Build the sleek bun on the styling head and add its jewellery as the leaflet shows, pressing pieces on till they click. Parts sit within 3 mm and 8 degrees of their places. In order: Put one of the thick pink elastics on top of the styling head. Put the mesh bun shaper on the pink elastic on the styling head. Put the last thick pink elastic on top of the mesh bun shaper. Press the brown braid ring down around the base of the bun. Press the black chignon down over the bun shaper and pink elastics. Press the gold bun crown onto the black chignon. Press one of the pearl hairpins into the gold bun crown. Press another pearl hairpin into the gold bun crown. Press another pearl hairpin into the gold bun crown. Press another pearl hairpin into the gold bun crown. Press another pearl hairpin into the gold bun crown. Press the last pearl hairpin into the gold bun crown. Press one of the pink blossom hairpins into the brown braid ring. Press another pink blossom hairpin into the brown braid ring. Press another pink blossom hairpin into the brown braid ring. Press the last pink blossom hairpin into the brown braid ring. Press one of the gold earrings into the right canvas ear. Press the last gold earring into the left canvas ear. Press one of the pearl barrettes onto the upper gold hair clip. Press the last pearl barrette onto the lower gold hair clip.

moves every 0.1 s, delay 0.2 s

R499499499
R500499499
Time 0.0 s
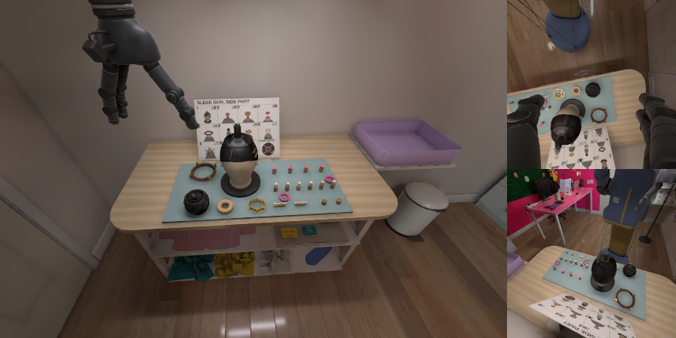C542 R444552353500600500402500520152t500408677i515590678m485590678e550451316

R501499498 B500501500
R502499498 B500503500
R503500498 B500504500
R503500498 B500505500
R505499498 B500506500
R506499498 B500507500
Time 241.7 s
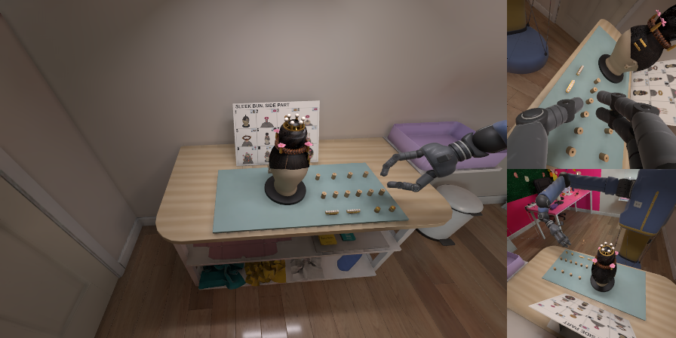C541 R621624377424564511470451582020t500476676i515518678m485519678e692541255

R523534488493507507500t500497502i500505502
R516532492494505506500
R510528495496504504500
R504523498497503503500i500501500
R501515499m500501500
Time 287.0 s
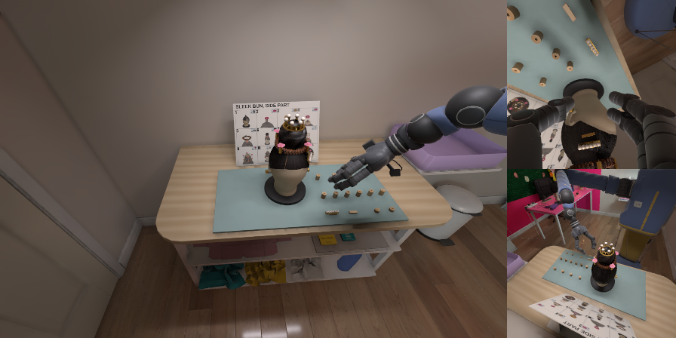C541 R574621376447583516444480420056t500460677i515538678m485538678e685529273

R500529486485522481500e471482546
R499529487487521482500
R498527489490519483500
R498527491492516485500
R498525493494514487500
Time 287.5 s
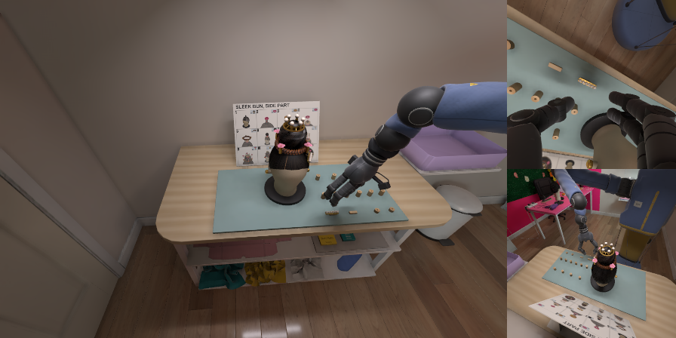C541 R576639367483598505411487456056t500460677i515538678m485538678e671520297

R499522496496510490500
R499518497498507493500e484503521
R499510498
hold
R498499499
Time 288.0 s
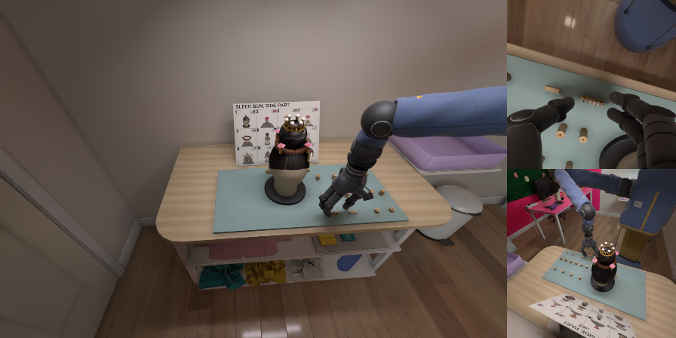C542 R577650365498600500404498472056t500460677i515538678m485538678e662521309

hold
hold
hold
R499501500
R500505501499500499500
R500507501
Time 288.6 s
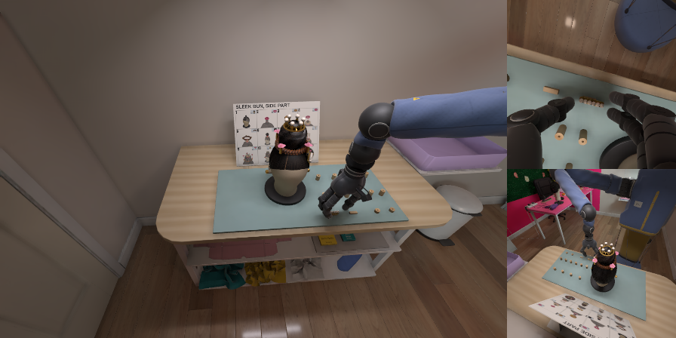C542 R576650365498600500404498472056t500460677i515538678m485538678e661521310

R499507501
R499506500
R499506500
R499506500
R498506499
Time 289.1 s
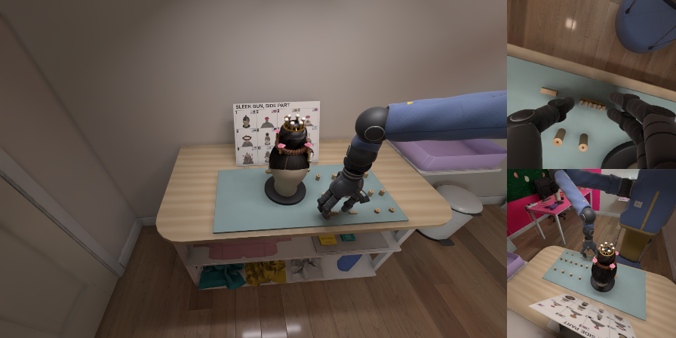C542 R577654366499600499404499472056t500460677i515538678m485538678e660523312

hold
R499500499
hold
hold
Rt500504500i500496500m500496500
Rt500507500i500494500m500494500
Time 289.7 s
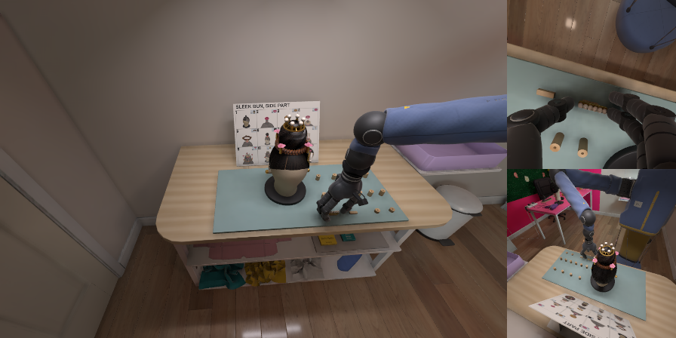C542 R577656366499600499404499472056t500460677i515538678m485538678e660525313

Rt500504500i500497500m500497500
Rt500503500i500498500m500498500
Rt500500499i500495500m500501500
Rm500499500
Rm500499500
Rt500505499m500496499
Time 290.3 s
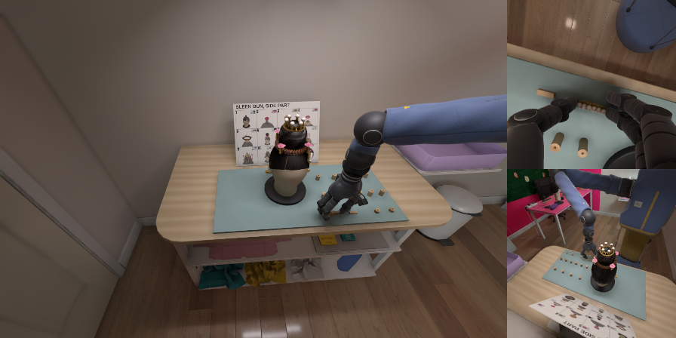C542 R577656366499600499404499472047t500465677i515533678m485535678e660525313

Rt500511498i500496498m500492498
Rt500515497i500493498m500489498
Rt500512497
Rt500512497i500494499m500486497
Rm500484496
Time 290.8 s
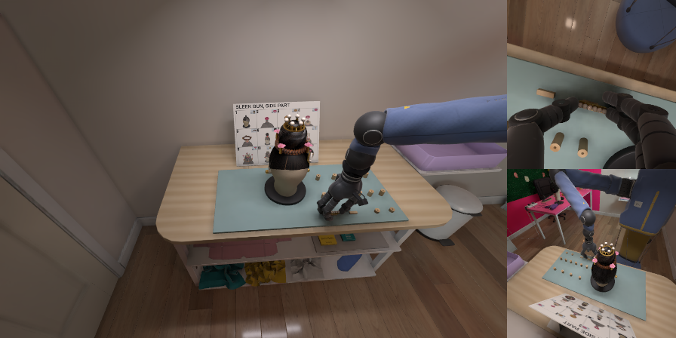C542 R577656366499600499404499472039t500469676i515525676m485536678e660525313

Rm500483496
Rt500511497
R499497499
R499489499501498502500
R499479500502496505500e513493482
R501472502504491509500
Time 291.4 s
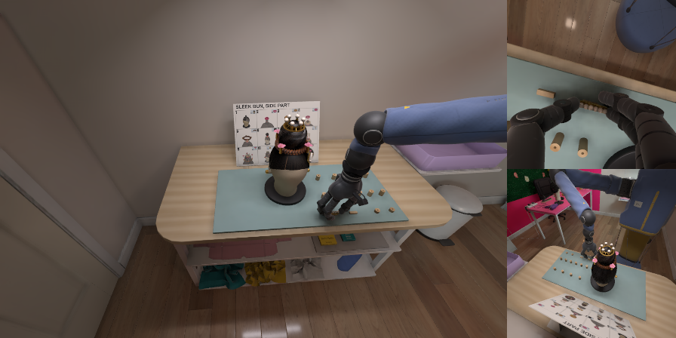C542 R577656366499600499404499472036t500470676i515520676m485536678e660525313

R502469504506486514500
R502468507509482518500
R502468510512480520500
R501470512514479521500e535519445
R501472512516479521500
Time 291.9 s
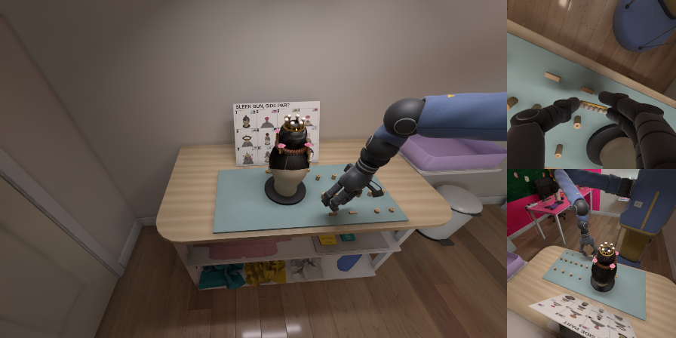C541 R577643368479598506413484453036t500470676i515520676m485536678e673524295

R500473513518480521500
R500474513520481521500
R499476514522482520500
R497476515523484519500
R493478516523486519500e510524478
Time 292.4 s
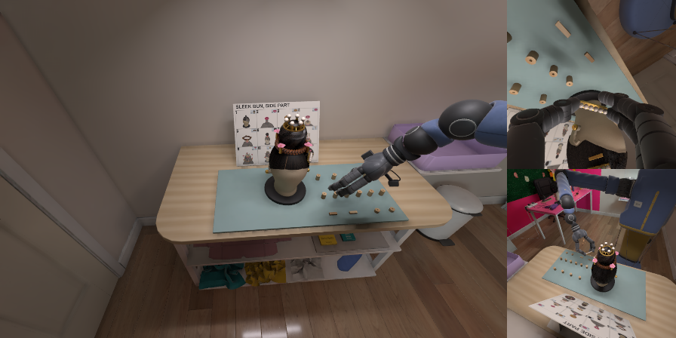C541 R576628375443580517444477420036t500470676i515520676m485536678e687534271

R490480517523487518500
R488483517523490516500
R486487515521492514500
R484491513518494513500
R482495511515496511500
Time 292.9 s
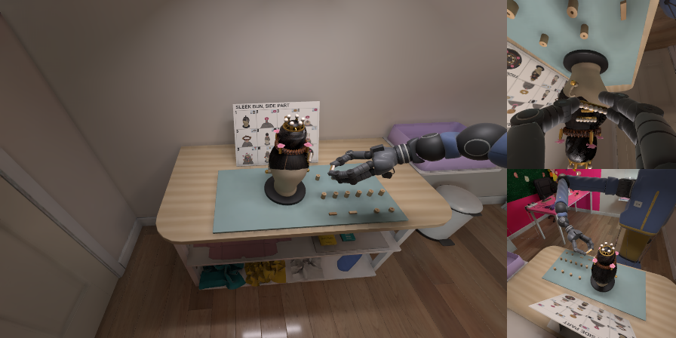C541 R572617384417550525471501404036t500470676i515520676m485536678e691545263

R481500509512498508500
R483502506508499505500
R489502503504499503500
hold
hold
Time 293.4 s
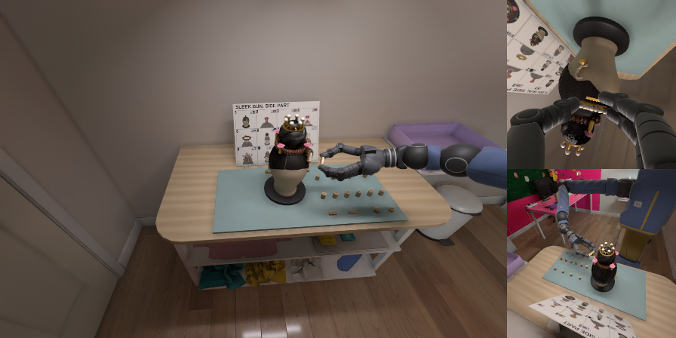C541 R563615390409530528477520405036t500470676i515520676m485536678e690554267

hold
R497499500500501501500
R495500500
R494500500500500501500
R494500500501500501500e499500504
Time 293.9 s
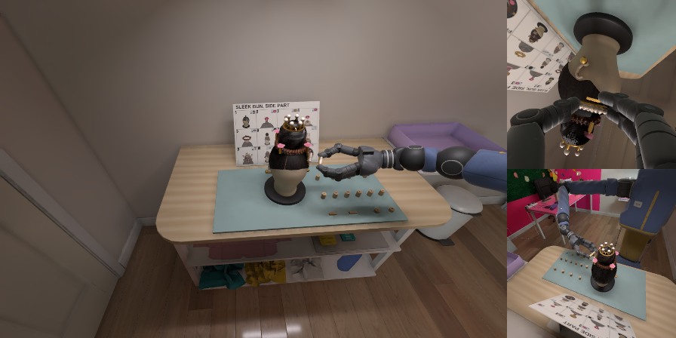C541 R562615390408528528477521405036t500470676i515520676m485536678e690555268

R494500500501500501500e499501504
R493500500
R494501500500500501500
R494500500
R494500500501500501500
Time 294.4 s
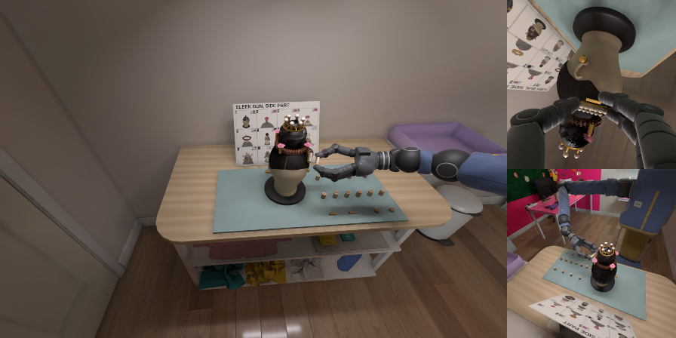C541 R560616391408526528477521405036t500470676i515520676m485536678e689555269

R494500501501500501500
R494500501500500501500
R494500501
R494500501
R494500501
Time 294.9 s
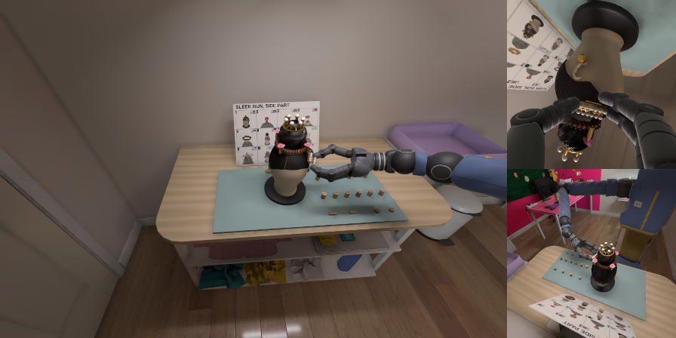C541 R557616391407524528476521405036t500470676i515520676m485536678e688557271

R494500501
R493500501
R499499499
hold
hold
